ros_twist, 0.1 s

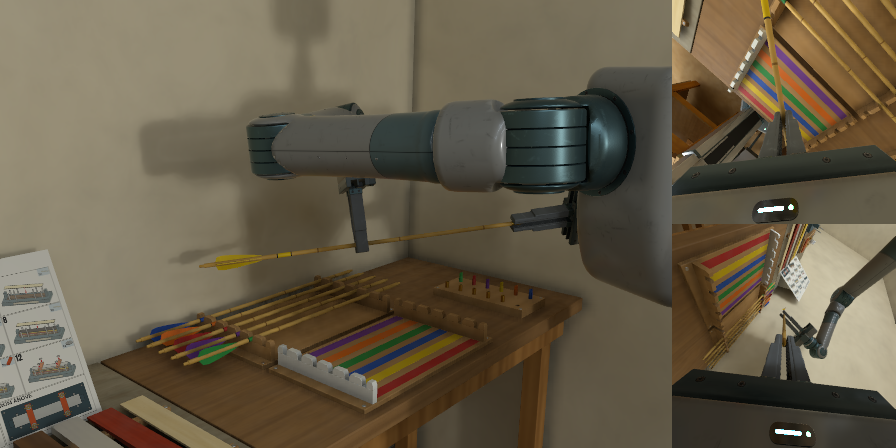R 542 -96 250, 24 97 -11, -33 18 93, 9. L 620 228 210, -31 -2 -95, 92 -26 -29, 7. Base. Camera -620 803 581, 90 -38 -23, -39 -92 0

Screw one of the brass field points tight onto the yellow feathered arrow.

right_twist: {linear: {x: 0.000, y: 0.000, z: 0.000}, angular: {x: 0.07, y: 0.24, z: -0.04}}
right_gripper: {position: 0.000}
left_twist: {linear: {x: 0.000, y: 0.000, z: 0.000}, angular: {x: 0.00, y: 0.00, z: 0.00}}
left_gripper: {position: 0.000}
cmd_vel: {linear: {x: 0.000, y: 0.000}, angular: {z: 0.00}}
